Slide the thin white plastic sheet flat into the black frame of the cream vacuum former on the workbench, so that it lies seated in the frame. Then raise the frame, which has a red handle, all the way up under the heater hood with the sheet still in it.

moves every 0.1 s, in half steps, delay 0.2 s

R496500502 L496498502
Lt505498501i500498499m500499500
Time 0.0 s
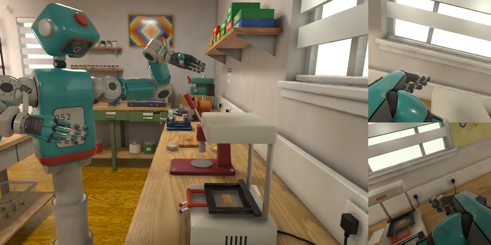C512 R443529377565531569574496433063t510492581i514569582m503570583r492570580l481569568e374557386 L508493446544541420412501452063t510508581i514431582m503430583r492430580l481431568e475515504

Lt524483500i501494497m500494499r500498499
Lt538462491i502484491m500485497r499491497l498497498
Lt534445478i503480486m500478492r498481490l496494496
Lt509441469i503481485m500476487r497481489l493489491
Lt489456474i502489490m500487491r498484488l494490490
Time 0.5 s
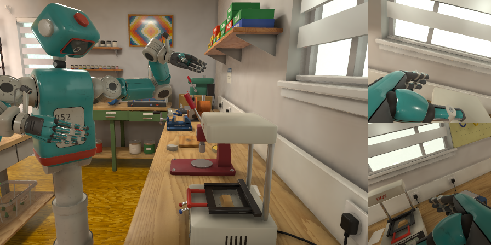C512 R443529377565531569574496433063t510492581i514569582m503570583r492570580l481569568e374557386 L508493446544541420412501452060t532494582i515424579m503424582r492427579l481431567e475515505

Lt484476486m500493494
Lt491492496i500499498m500497496r499496495
Lt496497499m500497496
L496504502506500500500
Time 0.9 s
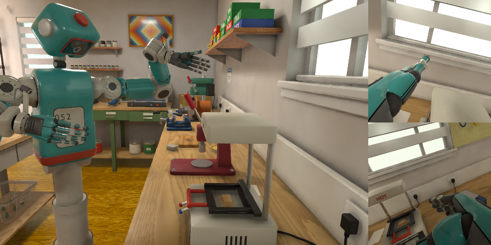C512 R443529377565531569574496433063t510492581i514569582m503570583r492570580l481569568e374557386 L508493446544541420412501452021t541435551i518406565m502402571r489406566l475421559e475515505

L500512500516500502500t498499500
L506528500533502506500t499499499
L513546501549502510500m500500501
L525570509560504510500
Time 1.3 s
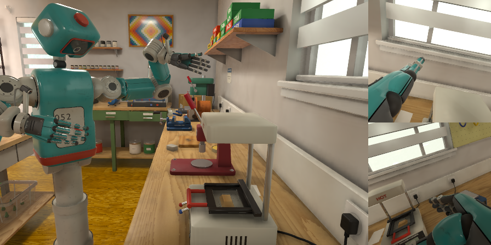C512 R443529377565531569574496433063t510492581i514569582m503570583r492570580l481569568e374557386 L508495446544545422412503452019t537432550i517406564m502399567r488405564l474420558e475514505

L541590520563504511500m501500500l500499498
L550602527557502512500
R498498501 L554606532551502509500
L555606536544502508500m500499500
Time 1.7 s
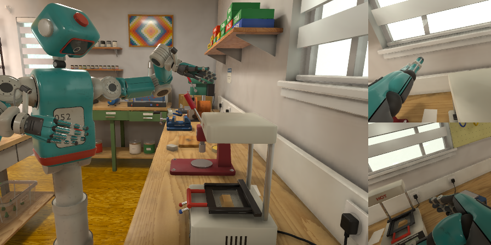C512 R443529377565531569574496433063t510492581i514569582m503570583r492570580l481569568e374557386 L514510449537576446410515458019t537431549i517406564m503399568r488405564l474420558e475513505

L556604538540502508500e499518498
L556602538537502507500e502490499
L557600539535502505500e506508489
L553594541530500505500m500499499
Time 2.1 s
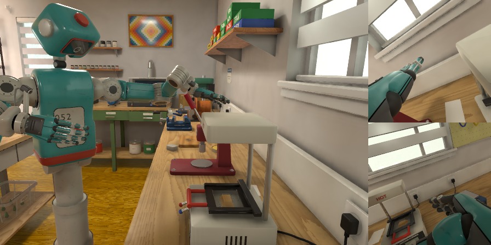C512 R444529377565531569574496433063t510492581i514569582m503570583r492570580l481569568e374557386 L527533456531592475408521466019t537431549i517406564m503398567r488405564l474420558e475522504

L548588534528502504500
L536572524523502504500
L523546514516502502500
L510522509
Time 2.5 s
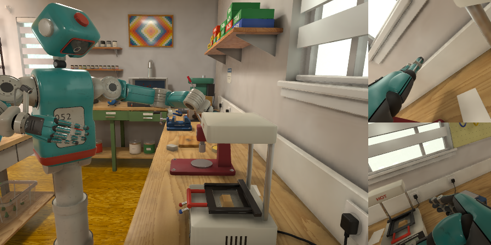C512 R443529377565531569574496433063t510492581i514569582m503570583r492570580l481569568e374556386 L540554464526596497407525472019t537431549i517406564m503398567r488405564l474420558e476527500

hold
L494500502
hold
L496498502
